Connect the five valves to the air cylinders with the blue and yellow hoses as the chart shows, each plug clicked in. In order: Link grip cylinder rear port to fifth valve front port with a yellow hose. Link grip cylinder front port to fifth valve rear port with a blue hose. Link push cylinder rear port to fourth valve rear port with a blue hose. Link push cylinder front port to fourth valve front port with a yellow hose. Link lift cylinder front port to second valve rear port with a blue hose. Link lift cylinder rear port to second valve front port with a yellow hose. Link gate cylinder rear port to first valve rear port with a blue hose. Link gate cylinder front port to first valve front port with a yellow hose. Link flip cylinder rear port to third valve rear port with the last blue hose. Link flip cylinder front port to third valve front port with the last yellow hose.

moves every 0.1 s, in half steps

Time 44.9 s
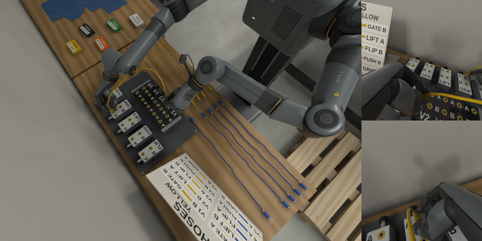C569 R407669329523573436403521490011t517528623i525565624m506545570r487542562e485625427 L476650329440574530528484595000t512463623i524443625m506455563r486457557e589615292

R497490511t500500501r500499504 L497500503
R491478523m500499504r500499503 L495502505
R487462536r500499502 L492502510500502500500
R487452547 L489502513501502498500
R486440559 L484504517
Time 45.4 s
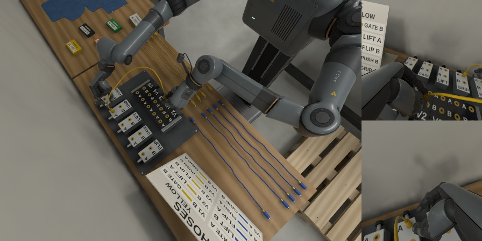C569 R404660337522573436403521490010t517528624i525565625m506543575r487540567e483623434 L474651331441574531529483594000t512463623i524443625m506455563r486457557e587615293

R489436571498498499500 L480504519504502499500
R499450587493496498500 L478506520504502499500
R510470598491496496500e506494606 L477504522504502499500e479498514
R517486607489494497500 L477506522504502499500e475498515
R517490609487492497500 L475504523506502499500e475496515
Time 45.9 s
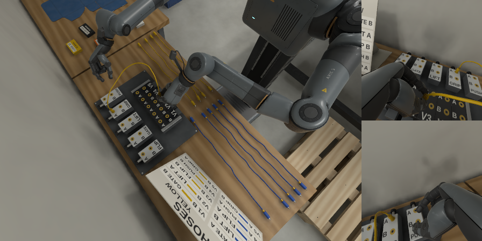C569 R406650362526568432403522486010t517528624i525565625m506543575r487540567e484621458 L468652337443574535530479593000t512463623i524443625m506455563r486457557e581615296

R519494609484492496500 L473506525507504496500e473500517
R521496606484492496500 L470504526509506496500
R521498606484490494500 L468504529511508495500
R521496608484490494500 L469504531511506495500t505489497i499511496
R523496608486492495500 L468508529511506495500t505488496i499512495
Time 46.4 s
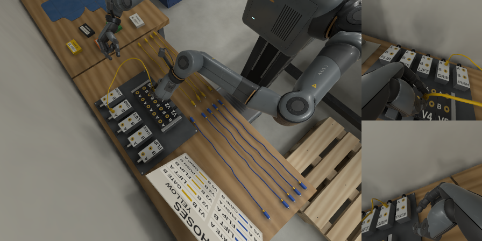C569 R412649390533557425406523476010t517528624i525565625m506543575r487540567e493619482 L460654345448573545534470589000t512463623i524443625m506455563r486457557e574616302

R527496607489494497500 L470508528509506496500
R529498606489494497500 L471510526508506498500t505487496i499513495
R528498602489494497500 L471514526508504498500t505486496i499515495e475498525
R524498593491494496500 L471524524506502499500
R520498579491496496500 L472530521504502499500t506484495i499517493
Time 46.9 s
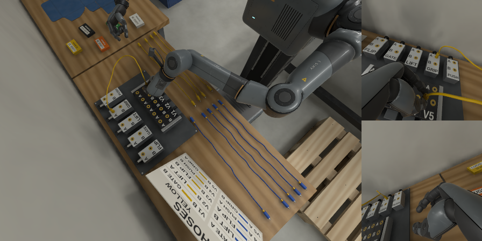C569 R418648416537550422407522470010t517528624i525565625m506543575r487540567e506617497 L452658352452571552537463585000t512463623i524443626m506455563r486457557e567616309

R515500560493496498500 L480532518t506482494i499519492
R511500545 L486526512t506480492i498521490
R506500523498498499500 L493516506t506479492
R504500507 Lt507479492
hold
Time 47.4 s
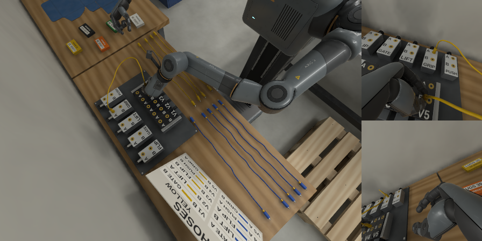C569 R421647423539547421408522467010t517528624i525565625m506543575r487540567e510619500 L449663354452571552537462585000t510462622i524444625m506455563r486457557e564619313

hold
hold
hold
hold
hold
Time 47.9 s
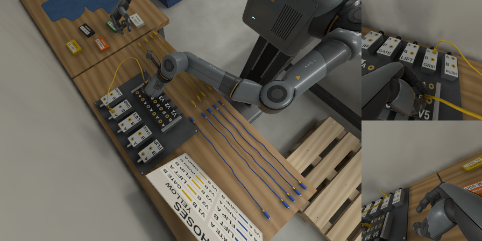C569 R421648423539547421408522467010t517528624i525565625m506543575r487540567e510619500 L449663354452571552537462585000t510462622i524444625m506455563r486457557e564619313

R500500500
hold
L494500501501500498500
L484506508505500495500t510480492
L477510514506500492500
L479512514504500493500
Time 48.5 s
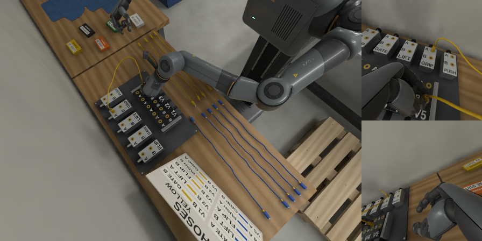C569 R421648423539547421408522467010t517528624i525565625m506543575r487540567e510619500 L446664355454571554536459584000t511462622i524444625m506455563r486457557e561618317

L486512510503500495500
L493514506
L498514500
L500512500
L500508498
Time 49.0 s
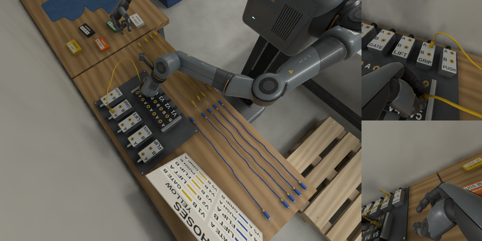C569 R421648423539547421408522467010t517528624i525565625m506543575r487540567e510619500 L444667357456571555535457583000t511462622i524444625m506455563r486457557e559619320

L500508500
L502510500
L502512500
L500512500
L500512500
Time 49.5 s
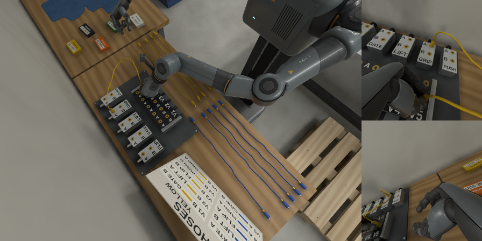C569 R421647423539547421408522467010t517528624i525565625m506543575r487540567e510619499 L444668357456571555535457583000t511462622i524444625m506455563r486457557e559620321

hold
hold
hold
L502512500
L502514500
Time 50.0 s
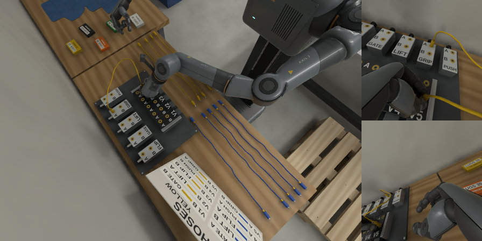C569 R421647423539547421408522467010t517528624i525565625m506543575r487540567e510619499 L444669357455571555535457583000t511463622i524444625m506455563r486457557e559620321

L502516500
L500518500
hold
hold
hold
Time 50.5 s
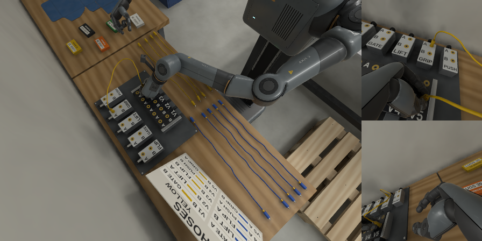C569 R421647424539547421408522467010t517528624i525565625m506543575r487540567e510619499 L444669356455570555535458583000t512463623i524445625m506455563r486457557e560620321

hold
hold
hold
L502518500
L502522500
L500524500
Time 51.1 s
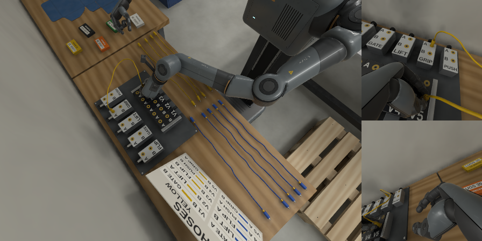C569 R421647424539547421408522467010t517528624i525565625m506543575r487540567e510619500 L444669356455570555536458583000t512464623i524445625m506455563r486457557e560620321

L500524502
hold
Lt507478493i499520491
hold
hold
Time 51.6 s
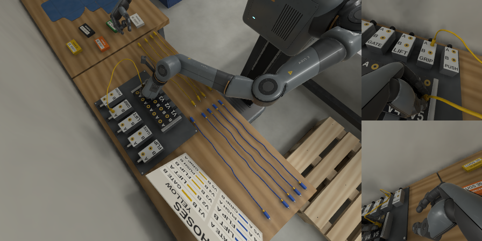C569 R421647423539547421408522467010t517528624i525565625m506543575r487540567e510619499 L444670356455570555535457583000t512464623i524445625m506455563r486457557e560621321

hold
hold
L500508502e496494499
L500502502
L500498502
L500494502500500498500t506484494i499515493
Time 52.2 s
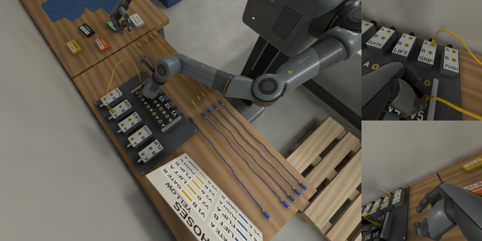C569 R421648423539547421408522467010t517528624i525565625m506543575r487540567e510619500 L444670356456571555535457583000t511463623i524445625m506455563r486457557e559620320

Lt502495499i499506498
Lt500501500i500500499
Lt501502500i500499500
Lt501503500i500499500
Lt501503500i500499500
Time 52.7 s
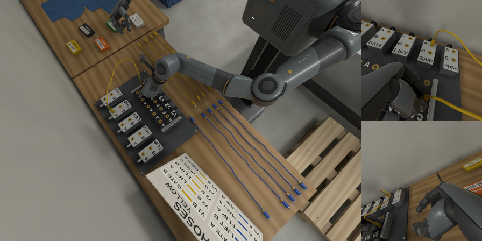C569 R421648423539547421408522467010t517528624i525565625m506543575r487540567e510619500 L444669357456571555535457583001t511466623i524442625m506455563r486457557e559619320

Lt501506500i500496499m500500502r500501501
Lt503507500i501492499m500501505r500501505
Lt504505500m500500506
L501500498t504503500i500496500m500500506r500501505
R501500498 L503498497m500500506r500501505
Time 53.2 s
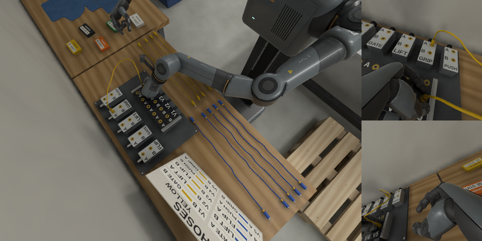C569 R421648423539547421408522467010t517528624i525565625m506543575r487540567e510619500 L444669356456571555535457583011t515473623i525434625m506455569r487458562e559619320

R509500487505500503500 L509492494t502500500m500501505
R518498475510500506500 L517482487m500501504r500501504
R527494460515498509500e503466514 L528466479
R535494450519498512500e502450516 L536450470
R542494438524498514500 L545434464
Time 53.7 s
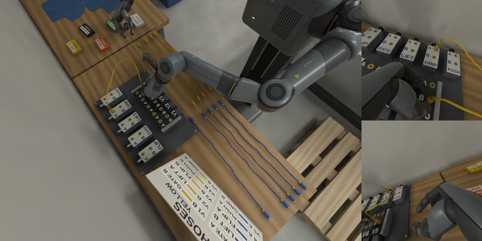C569 R426648416537557427407520469010t517528624i525565625m506543575r487540567e511613502 L449662352456571555534457584011t517473623i525435625m506456575r487460567e564617313

R547494432527498516500 L550426461e539470443
R548492430527498516500 L558434450497502497500e549466440
R548494430525498516500 L565450438492504494500e554472443
R547496432522498515500 L571472428490506492500e560478445
R543496435522498513500 L571488422489506490500e564482451
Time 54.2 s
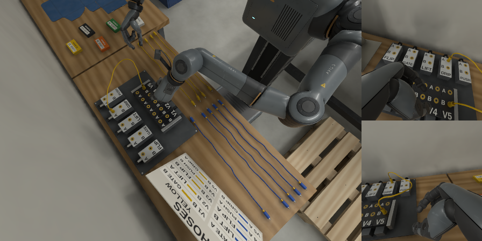C569 R438647399528577444405514471010t517528624i525565625m506543575r487540567e507591501 L466648338459575552535460585011t517473623i525435625m506456575r487460567e577610298

R539496443519498512500e478474477 L571498420487506489500e565482457
R536496447518500512500 L569506421487506489500e566480461
R535498450518500512500 L569510423485506489500
R533498450519500512500 L569512423485506489500
R535498450519498510500 L569512421484508487500
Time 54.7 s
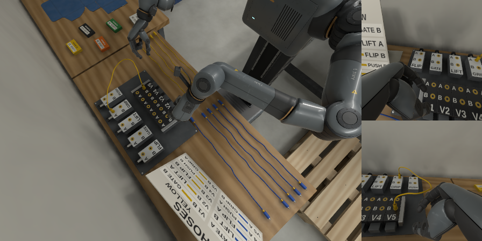C569 R448647385520589459404509473010t517528624i525565625m506543575r487540567e500596495 L485649317469584544536468588011t517473623i525435625m506456575r487460567e595606287

R537500449517498510500 L568516419484508487500e563478480
R537502449518498512500 L569516421484508487500e564478484
R539502449518498512500 L567514423482508488500e559476487
R541504448517498510500 L567516423480508486500
R543506448517500510500 L567518423480508485500
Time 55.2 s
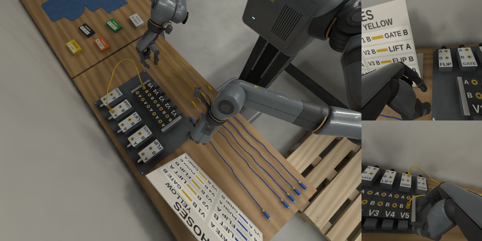C569 R458648372511596475404503472010t517528624i525565625m506543575r487540567e491609482 L504654296481593531539478589011t517473623i525435625m506456575r487460567e612601283

R544508447517500510500 L570518425477508483500
R548512446517498508500 L568518427475510482500
R550516446517498508500 L568520427475510482500
R552518446517498510500 L568520425472510480500e540480502
R552520444517498510500 L568520425470512481500
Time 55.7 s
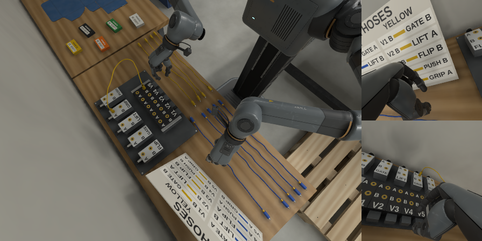C569 R470652359502600490404499471010t517528624i525565625m506543575r487540567e484619461 L523659275499599510545491589011t517473623i525435625m506456575r487460567e625596283

R552520444519498512500 L566518426470512481500
R551522442522498513500 L568520427472510480500
R553522439524498513500e500508393 L568518425472510480500
R551524440524498514500e507500389 L570516425472510480500
R551522440527498516500 L567514423472512480500
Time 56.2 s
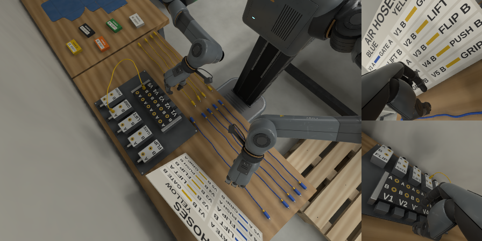C569 R483658344490599511405493469010t517528624i525565625m506543575r487540567e483623433 L542664254517597483554505584011t517473623i525435625m506456575r487460567e635594285

R550524438527498516500 L567514423475512482500
R550524436527498516500e534486388 L568516425475510482500
R550526438529496515500e533456386 L570514425473510482500
R548524438529496515500e539436387 L566514426473510482500
R542522446524498514500e549448401 L561514431477510483500
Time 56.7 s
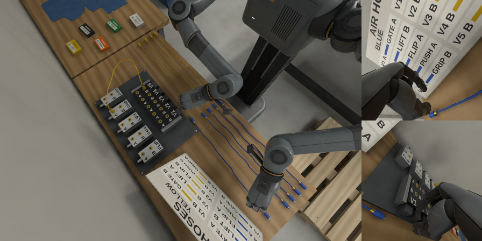C569 R496664328474590536407488464010t517528624i525565625m506543575r487540567e492615402 L560667233530586459564514576011t517473623i525435625m506456575r487460567e643592287

R538518453522498513500e556466418 L553510441480508486500
R530514464517498510500e550476438 L542508454483506490500
R522510472512498507500e542480454 L530506465488504493500
R511506485e523484476 L518504481493502496500
hold
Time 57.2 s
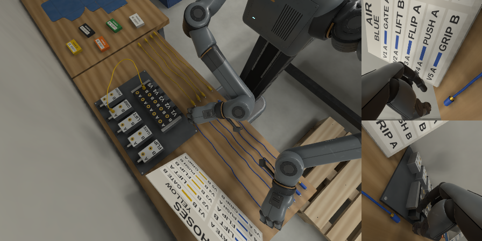C569 R502667319466581548409485462010t517528624i525565625m506543575r487540567e504609386 L571669221535577446569518570011t517473623i525435625m506456575r487460567e646592288

hold
hold
R500500502500500500500
R502500500
R500504500 L500508502498500499500
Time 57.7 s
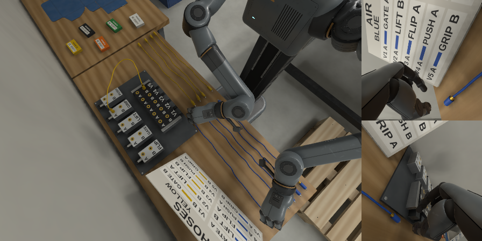C569 R502667320466581548409485462010t517528624i525565625m506543575r487540567e504608386 L571669221535577446569518570011t517473623i525435625m506456575r487460567e646592288

R498512499500502500500e505498495 L501522504492500494500
R496522499500504500500e508496492 L501534506487500491500
R496526499500504500500e510500491 L501540506485498491500
R496528499500504500500e510498491 L503536505488498493500
R498530500e512494489 L503526503492500494500
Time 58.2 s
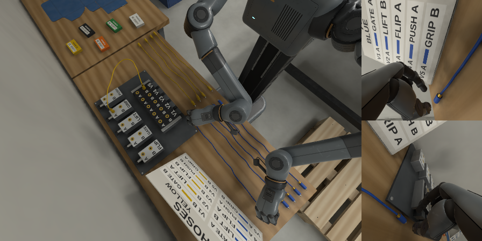C569 R501673319468581549408485464010t517528624i525565625m506543575r487540567e506608385 L571677221540568439570520569011t517473623i525435625m506456575r487460567e642599287

R500528500e512496489 L500518502
R500528500e510504491 L500512500
R502528501 L500512502
R505524505 L500508500
R510518508 L500508500
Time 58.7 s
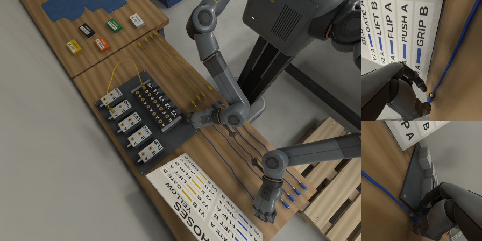C569 R502680320468581549408484465010t517528624i525565625m506543575r487540567e509609383 L571680222541567438570520568011t517473623i525435625m506456575r487460567e641601287

R513516511 L500508500
R514518515 L500512500
R514518515 L498512500
R512518515i499492498 L498510500
Ri499489498
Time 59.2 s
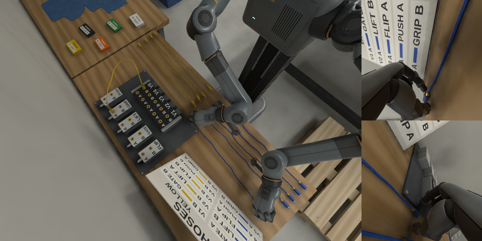C569 R505680321466581548408482465015t517528624i526574626m506543575r487540567e509610383 L572683222541567438570520568011t516473623i525435625m506456575r487460567e640603287

Ri499486497
Lt502500501
Ri500500501
Ri500503501
Rt502504500i500498501 Lt502496500i500504500
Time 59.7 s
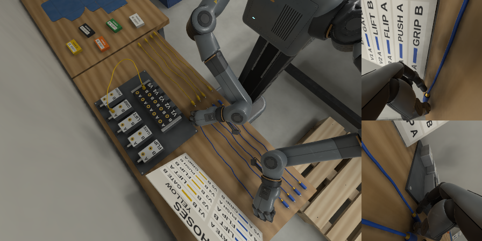C569 R505682322468581549408485465007t516529624i525562625m506543575r487540567e508611384 L571683222541567438570520568010t515472624i525435625m506456575r487460567e640603287

Rt501505500i499496500 Lt502494500
Rt501505500
Rt501505500i500494500 Lt501495500i499504500
Rt500505500i499494500 Lt501495500i500504500
Ri499493500 Lt501495500
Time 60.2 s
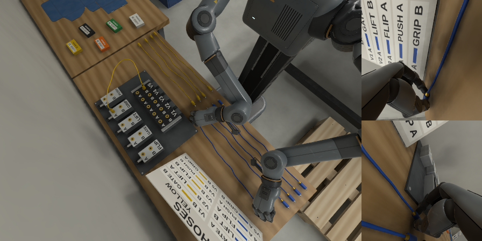C569 R505682322467581549408484465000t517535624i525560626m506543575r487540567e508611384 L571683222541567438570520568002t516466624i525439625m506456575r487460567e640603287

Rt500502499i499495498 Lt501495500i500505500
Rt501506498i499492497m500500498r500500499 Lt501498499i500503499
Rt502510497i499488495m500500497r500500497 Lt501495498i500506498m500500499r500500499
Rt502510497i499488495 Lt501491497i499510496m500500497r500500497
R505496503t502511497i499487495m500500497r500500497e498490500 L503492503t501490497i499511496
